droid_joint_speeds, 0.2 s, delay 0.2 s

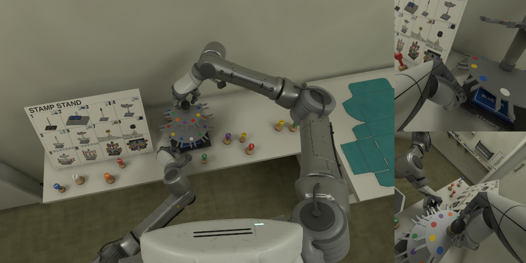R joints 62 42 -54 94 97 -70 -42, 638 -71 236, 1 0 -100, -14 99 -1, 24, tips 14 23 134, 16 79 136, 6 47 79, -10 44 71. L joints 11 12 -57 96 -34 -70 128, 552 3 32, 46 -46 -76, -71 -71 0, 0, tips 18 -45 133, 19 -55 136, 7 -49 68, -11 -46 60. Torso joints 813. Base. Camera 81 28 1144, 43 -11 -90, -25 -97 0

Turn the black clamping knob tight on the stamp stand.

[-0.12, 0.16, 0.01, 0.34, -0.19, 0.39, 0.65, 0.84, 0.002, 0.009, 0.000, 0.000, -0.005, -0.002, 0.000, 0.000, 0.000, 0.000, 0.000, 0.000, 0.00, 0.00, 0.00, 0.00, -0.01, 0.00, 0.00, 1.00, 0.005, 0.002, 0.001, 0.000, 0.000, 0.000, 0.000, 0.000, 0.000, 0.000, 0.000, 0.000, 0.000, 0.000, 0.000, 0.00]
